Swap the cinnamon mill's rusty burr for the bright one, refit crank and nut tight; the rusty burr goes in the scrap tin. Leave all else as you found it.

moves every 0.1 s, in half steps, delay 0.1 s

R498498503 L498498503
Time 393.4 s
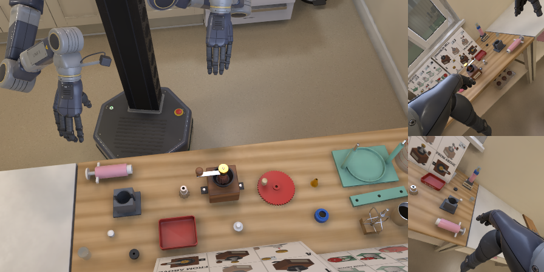C560 R410732401500600500492500400096t515488623i521606624m504606625r487607622l472604602e352729442 L504721454500600500508500600096t515512623i521394624m504394625r487393622l472396602e526729524

R499494502 L498494503
R499480502e500482500 L499480502e501482498
R498464503e500464500 L499462502e501464498
R498452503e501456498 L498452503e503454500
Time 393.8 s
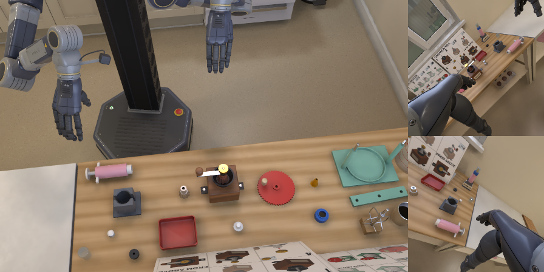C560 R410726401500600500492500400096t515488623i521606624m504606625r487607622l472604602e352724441 L504715454500600500508500600096t515512623i521394624m504394625r487393622l472396602e526725524

R498450503e502456497 L498450503e505456494
R499454502e501458498 L499454502e502460494
R499460502e500460500 L499460502e500460500
R498470503e498466503 L498468503e495468506
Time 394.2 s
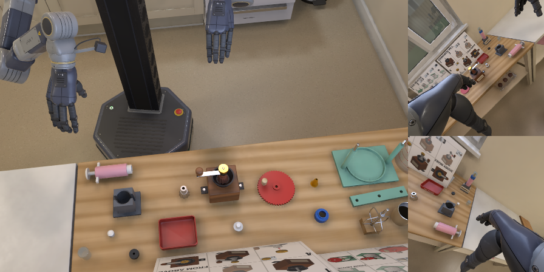C560 R410717401500600500492500400096t515488623i521606624m504606625r487607622l472604602e352715441 L504707454500600500508500600096t515512623i521394624m504394625r487393622l472396602e527715523

R498484503e496480505 L498484503e493484505
hold
hold
hold
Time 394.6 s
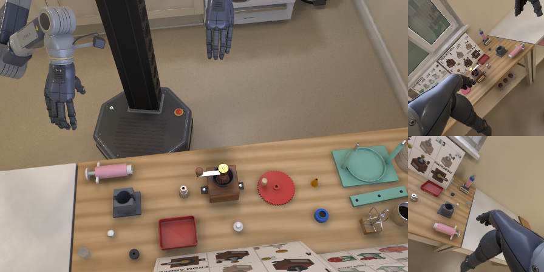C560 R410716401500600500492500400096t515488623i521606624m504606625r487607622l472604602e352712442 L504705454500600500508500600096t515512623i521394624m504394625r487393622l472396602e526713524

hold
hold
B501504500
B503512500
B506522500
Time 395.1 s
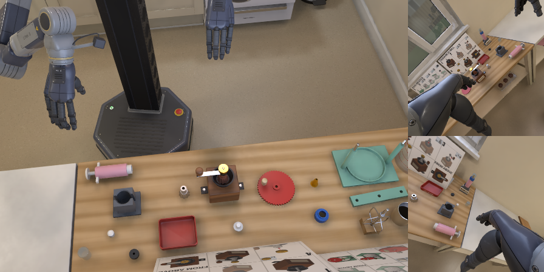C560 R411715401500600500492500400096t515488623i521606624m504606625r487607622l472604602e354712441 L505704453500600500508500600096t515512623i521394624m504394625r487393622l472396602e528713524

B508532500
L508502499 B510540500
B512547500
B513552500
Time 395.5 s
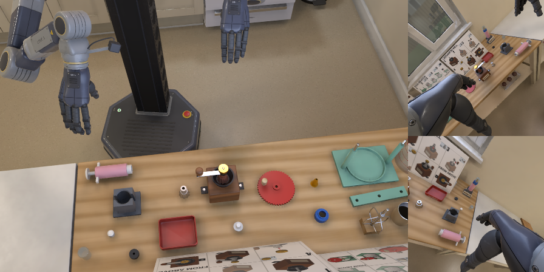C560 R426716396500600500492500400096t515488623i521606624m504606625r487607622l472604602e371712435 L520705448500600500508500600096t515512623i521394624m504394625r487393622l472396602e545713518

B514556499
B514558499
B515559500
B514558500
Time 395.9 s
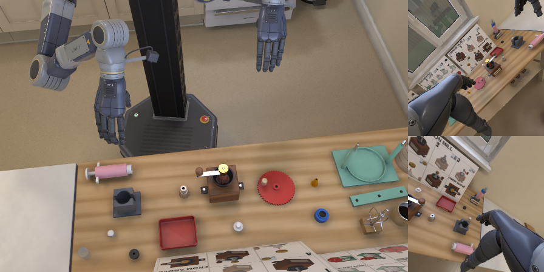C560 R451716388500600500492500400096t515488623i521606624m504606625r487607622l472604602e396712427 L545705440500600500508500600096t515512623i521394624m504394625r487393622l472396602e570713509

B514555500
B512550500
B511543500
B509536500
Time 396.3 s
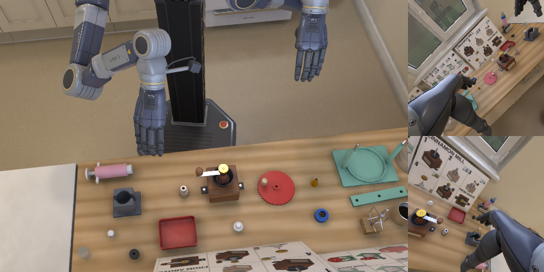C560 R474716380500600500492500400096t515488623i521606624m504606625r487607622l472604602e418712420 L568705432499600500508500600096t515512623i521394624m504394625r487393622l472396602e592713502

B507527500
B504518500
B502508500
hold
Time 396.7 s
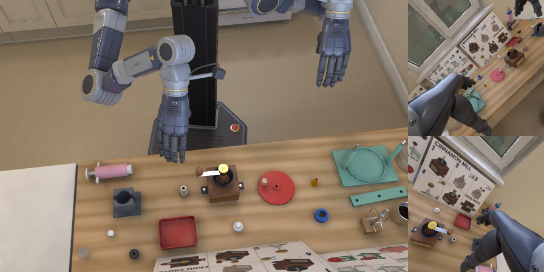C560 R485716376500600500492500400096t515488623i521606624m504606625r487607622l472604602e426712417 L579705428499600500508500600096t515512623i521394624m504394625r487393622l472396602e600713499

hold
hold
hold
hold
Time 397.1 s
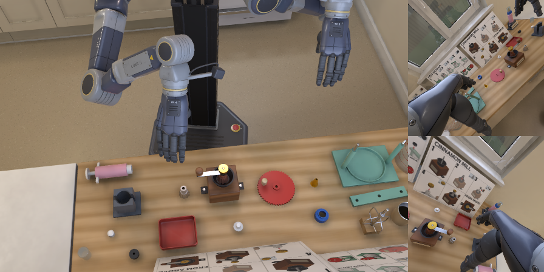C560 R483716376500600500492500400096t515488623i521606624m504606625r487607622l472604602e426712417 L577704428500600500508500600096t515512623i521394624m504394625r487393622l472396602e600713499

hold
hold
hold
E494502
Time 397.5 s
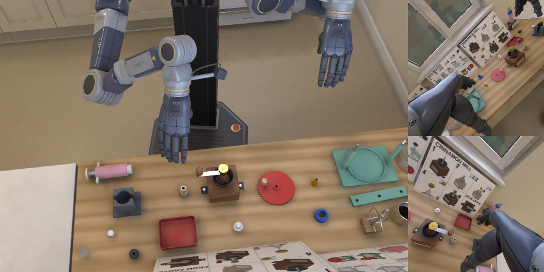C560 R484716376500600500492500400096t515488623i521606624m504606625r487607622l472604602e426712417 L578705428500600500508500600096t515512623i521394624m504394625r487393622l472396602e600713499

E473508
E441516
E411524
E396529
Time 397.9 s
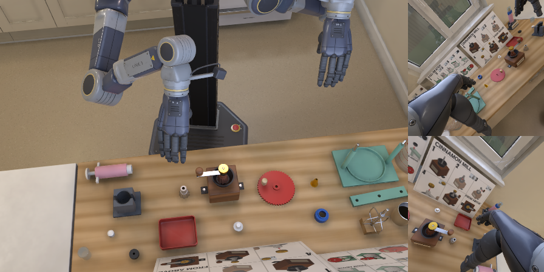C560 R484716376500600500492500400096t515488623i521606624m504606625r487607622l472604602e426712417 L578705428500600500508500600096t515512623i521394624m504394625r487393622l472396602e600713499

E400528
E425521
hold
hold
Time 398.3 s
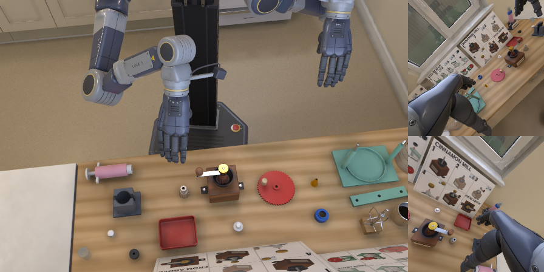C560 R484716376500600500492500400096t515488623i521606624m504606625r487607622l472604602e426712417 L578705428500600500508500600096t515512623i521394624m504394625r487393622l472396602e600713499

hold
hold
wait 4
Li501500500r500507501l500501500
Li502500500m501500500r500533498l502518507
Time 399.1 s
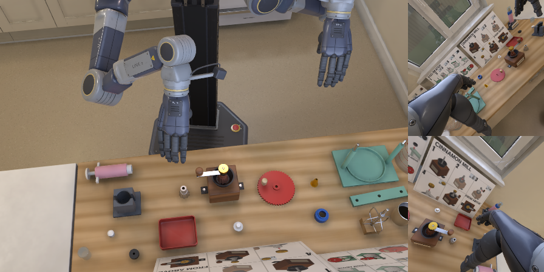C560 R484716376500600500492500400096t515488623i521606624m504606625r487607622l472604602e426712417 L578705428500600500508500600096t515512623i521394624m504394625r487393622l472396602e600713499

Lm502500500r502561474l505549500
Li502500500r502554453l507562474
Lr504529453l505542454
Lr502506474l503513462
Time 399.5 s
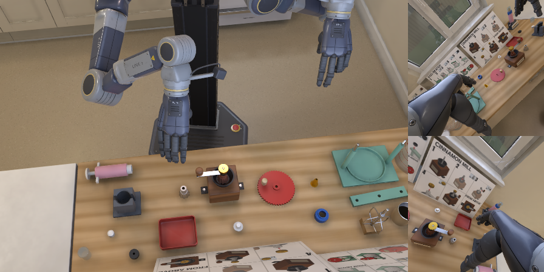C560 R484716376500600500492500400096t515488623i521606624m504606625r487607622l472604602e426712417 L578705428500600500508500600096t515512623i524395624m506394625r490458586l477457590e600713499

Lr500501491l501500483
Lr500500495l501500494
Lr500499496l500500496
Ri501500500r500494501l500499500 Ll500500498
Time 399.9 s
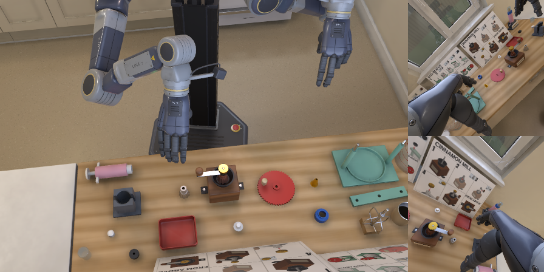C560 R484716376500600500492500400096t515488623i521606624m504606625r487607622l472604602e426712417 L578705428500600500508500600096t515512623i524395624m506394625r490460568l479461561e600713499

Ri502500500m501500500r500467498l502482507 Ll500500499
Rm502500500r502439474l505451500
Ri502500500r502446453l507438474
Rr504471452l505458454
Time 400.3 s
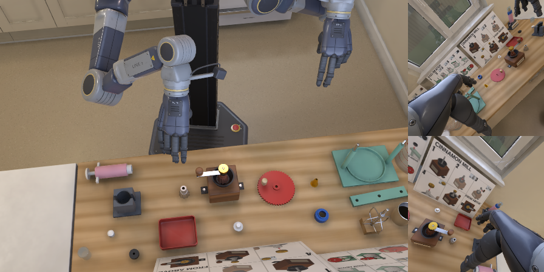C560 R484716376500600500492500400096t515488623i523605624m505606625r487554607l474566608e426712417 L578705428500600500508500600096t515512623i524395624m506394625r490459566l479461560e600713499

Rr502494474l503487462
Rr500499492l501500483
Rr500500495l501500494
R486504505t500507501i500490501m500493500l500500496 Lt500493501i500510501m500508500
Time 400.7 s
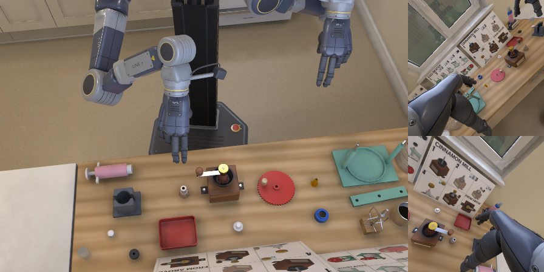C560 R484716376500600500492500400096t515488623i524605624m506606625r490540570l479539563e426712417 L578705428500600500508500600096t515512623i524395624m506394625r490459566l479461560e600713499

R459512509500498500500t500512501i500485501m500488500 Lt500488501i500515501m500512500
R433520511t500512501i500487500m500488500l500500499 Lt500488501i500513500m500512500
R413524513500498500500t500512500i500489500m500488500 Lt500488500i500511500m500512500
R404526517500496500500t500513500i500488500m500488500 Lt500487500i500512500m500512500
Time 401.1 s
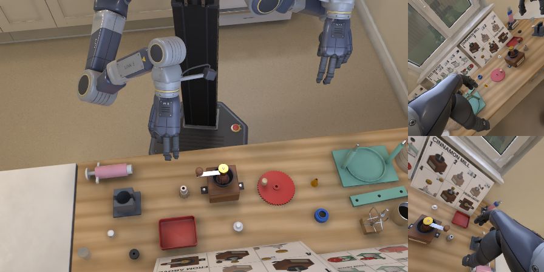C560 R474719378500600500493500400077t515500624i524590625m506594625r490540566l479539560e416719422 L578705428500600500508500600076t515500624i524410625m506406625r490459566l479461560e600713499

R404526517500496500500t500513500i500488500m500488500e428540555 Lt500487500i500512500m500512500
R404526517t500512500i500488500m500488500e431536559 Lt500488500i500510500m500512500
R404524517500498500500t500511500i500495500m501488500e439536565 Lt500491500i500505500m500505500
R404524517500496500500t500509500i500495500m501493500 Lt500497500i500503500m500505500
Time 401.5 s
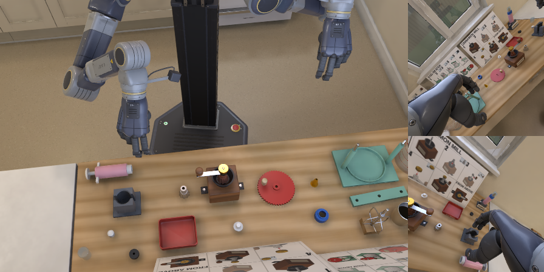C560 R452725381500600500495500400046t515516624i524575625m506578625r490540566l479539560e401728436 L578705428500600500508500600046t515484624i524424625m506422625r490459566l479461560e600713499

R404522517500496500500t500502500i500496500m500495500 Lt500498500
R417524514t500503500m500497500 Lt500494499i499505499m500505499r500500499l500500499
R441528509t500507499i499496499m500495499r500501499l500500499 Lt500499500i499500500m501501500r499500500l501500500
R465524507500498502500t500502500i500499500m500499500r500501500l501500500 Li500499500l501500500
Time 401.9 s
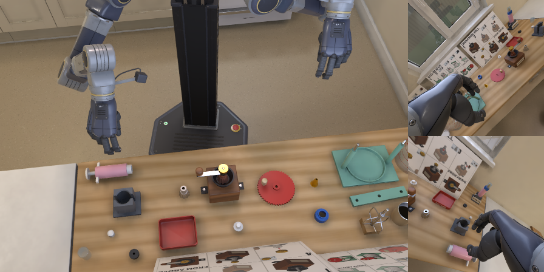C560 R433731384501600500497500400034t515522624i524570625m506571625r490540566l479539560e395735451 L578705428500600500508500600037t515479624i523428625m506426625r490459566l479461559e600713499

Ll500500501
Ri500501500
Rt500499500
R498500502
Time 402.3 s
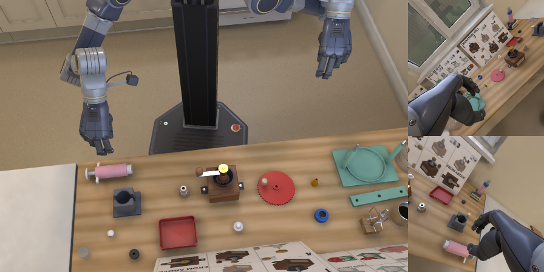C560 R431733384500600500498500400032t515523624i524570625m506570625r490540566l479539560e394736453 L578705428500600500508500600040t515481624i524426625m507426625r490460566l479461560e600713499

R498500502
Ll500500499
R498500504 L498498504
hold
Ll501500500
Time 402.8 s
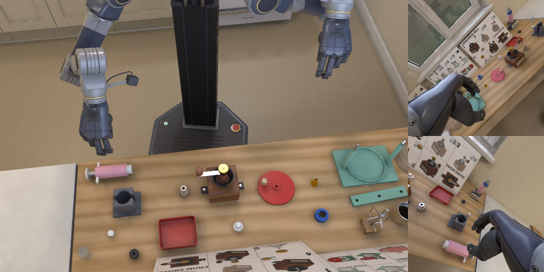C560 R430733384500600500498500400032t515523624i523570625m506570625r490540566l479539560e394736453 L578704429500600500508500600040t515481624i524426625m507426625r490460566l479461559e600713499

L500498504
hold
L498500502
L485508493492502503500e488518505
L469516482481504509500e473538516
L460524475473506510500e454558518
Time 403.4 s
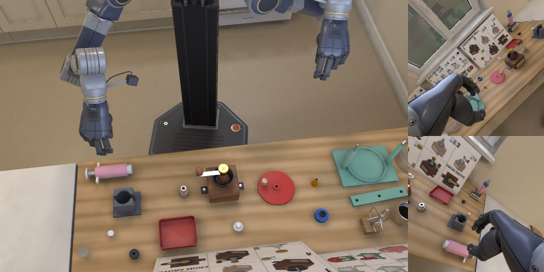C560 R430733384500600500498500400032t515523624i523570625m506570625r490540566l479539560e394736453 L575706426496600494509507599040t515481624i524426625m507426625r490460566l479461560e597717501

R498498502 L454528470469506512500e440568521
L452526468467506511500e425580510
L454526468467508511500
L454526470467508513500
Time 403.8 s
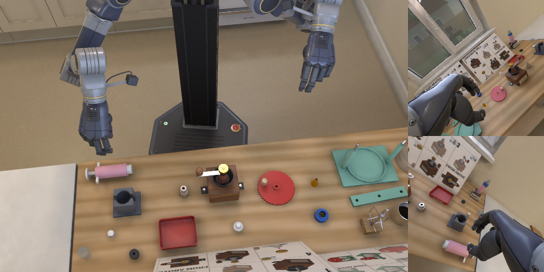C560 R430733384500600500498500400032t515523624i523570625m506570625r490540566l479539560e394736453 L564713418487595471513531594040t515481624i524426625m507425625r490460566l479461560e581734502

L456526472469506514500
L462520475473504510500e365572461
L470516480475504508500e371550458
L473514484477506508500e376536448
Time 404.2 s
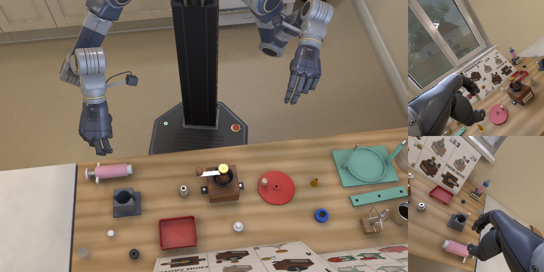C560 R430733384500600500498500400032t515523624i523570625m506570625r490540566l479539560e394736453 L555717411478585452513552585040t515481624i524426625m507425625r490460566l479461560e550751494

L481506484482506503500e439508505
L485506489486504503500e503474589
L486514497491502507500e497472586
L486510497489502507500e473486538
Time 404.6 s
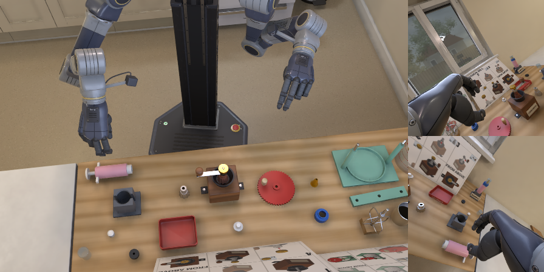C560 R430733385500600500498500400032t515523624i523570625m506570625r490540566l479539560e394736453 L551719408473578443514561578040t515481624i524426625m507425625r490460566l479461560e542749503

L485506491488502505500e474492524
L479510484492502503500e488490523
L462518471502504498500
L445522456513508491500
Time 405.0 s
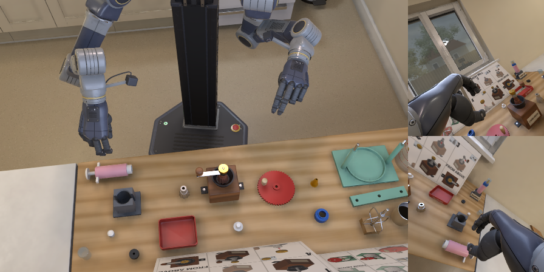C560 R430733384500600500498500400032t515523624i523570625m506570625r490540566l479539560e394736453 L546722403471575441514565575040t515481624i524426625m507425625r490460566l479461560e540748506

L436522447521508486500
L434520445527508484500
L438516449527506482500
L443512453527506482500
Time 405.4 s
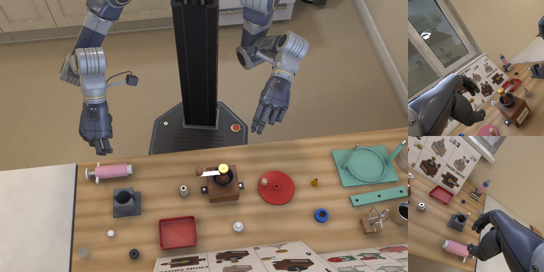C560 R430733384500600500498500400032t515523624i523570625m506570625r490540566l479539560e394736453 L532727391477588458526548584040t515481624i524426625m507425625r490460566l479461560e534754478

L447508458529506482500
L447506458529506482500
L449506456529508482500
L451508456527508482500
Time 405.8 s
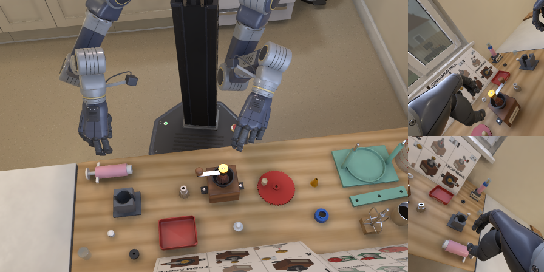C560 R430733384500600500498500400032t515523624i523570625m506570625r490540566l479539560e394736453 L520730382487597480536523590040t515481624i524426625m507425625r490460566l479461560e517748453

L455510460528506480500
L460510467525506482500e466464449
L470516474517504489500e474476474
L477520482508502495500
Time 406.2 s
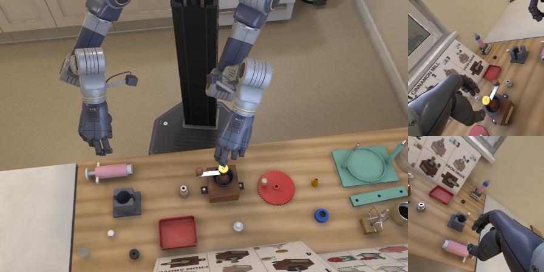C560 R430733384500600500498500400032t515523624i523570625m506570625r490540566l479539560e394736453 L511733374499600499542501591040t515481624i524426625m507425625r490460566l479461560e510741442

L489514493
hold
hold
hold
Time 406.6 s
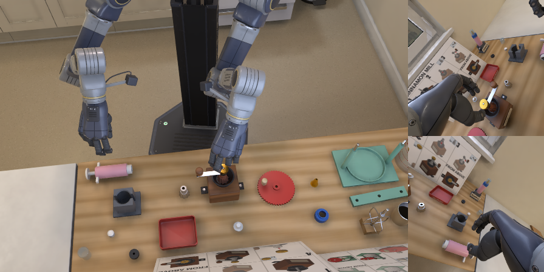C560 R430733384500600500498500400032t515523624i523570625m506570625r490540566l479539560e394736453 L509735373500600500542500591040t515481624i524426625m507425625r490460566l479461560e510741443

hold
hold
L504498500
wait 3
L504502494500536500500
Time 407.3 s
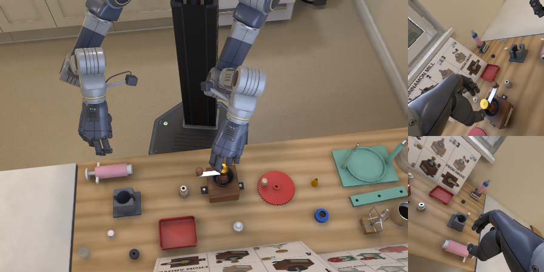C560 R430733384500600500498500400032t515523624i523570625m506570625r490540566l479539560e394736453 L510735373500600500542500591040t515481624i524426625m507425625r490460566l479461560e510741443

L507506490500570500500
L507510492500570502500
L504510498500556502500
L502508500498550500500e554502476
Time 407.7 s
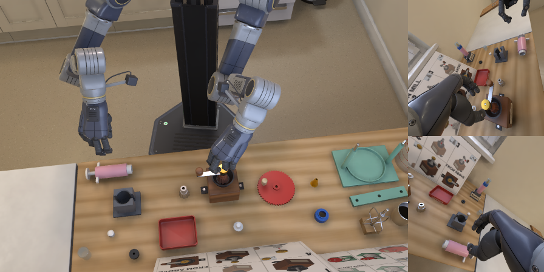C560 R430733384500600500498500400032t515523624i523570625m506570625r490540566l479539560e394736453 L511737371500600500577500564040t515481624i524426625m507425625r490460566l479461560e514738435

L500512502498554500500e602512478
L502520504500566500500e618504477
L502526504502576500500e610488473
L502528502502580502500e599474468
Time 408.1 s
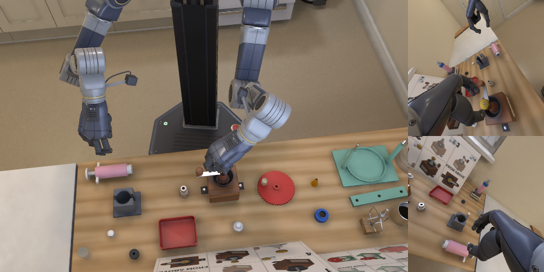C560 R430733384500600500498500400032t515523624i523570625m506570625r490540566l479539560e394736453 L510740371501600499598499522040t515481624i524426625m507425625r490460566l479461560e537738429

L502526502500582502500e587460463
L500522502500584502500e576444456
L500518502500584500500e564430451
L502514502500584500500e552416446
